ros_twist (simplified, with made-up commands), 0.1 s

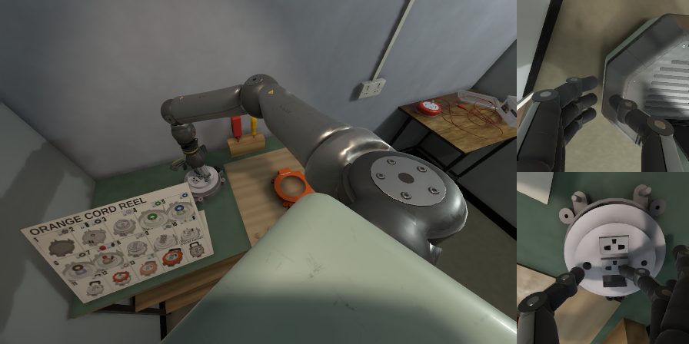R 626 -235 892, -3 0 -100, 100 7 -3, 42, tips 0 -32 145, 23 86 141, 0 28 147, -23 87 141. L 121 284 435, 1 -1 -100, 1 -100 1, 13, tips 0 17 145, 23 -15 147, 0 -15 147, -23 -15 147. Base. Head -46 52. Camera 107 -53 1537, 43 -44 -79, -72 -70 0

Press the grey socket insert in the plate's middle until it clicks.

right_twist: {linear: {x: -0.036, y: -0.003, z: -0.022}, angular: {x: -0.03, y: 0.07, z: 0.01}}
right_gripper: {position: 0.042}
right_thumb: {thumb_x: 0.000, thumb_y: 0.000, thumb_z: 0.000}
right_index: {index_x: 0.000, index_y: 0.035, index_z: -0.029}
right_middle: {middle_x: 0.000, middle_y: 0.014, middle_z: 0.001}
right_ring: {ring_x: 0.000, ring_y: 0.014, ring_z: -0.005}
left_twist: {linear: {x: 0.000, y: 0.000, z: 0.000}, angular: {x: 0.00, y: 0.00, z: 0.00}}
left_gripper: {position: 0.014}
left_thumb: {thumb_x: 0.000, thumb_y: 0.000, thumb_z: 0.000}
left_index: {index_x: 0.000, index_y: 0.000, index_z: 0.000}
left_middle: {middle_x: 0.000, middle_y: 0.000, middle_z: 0.000}
left_ring: {ring_x: 0.000, ring_y: 0.000, ring_z: 0.000}
cmd_vel: {linear: {x: 0.000, y: 0.000}, angular: {z: 0.00}}
head: {pan: 0.00, tilt: 0.00}
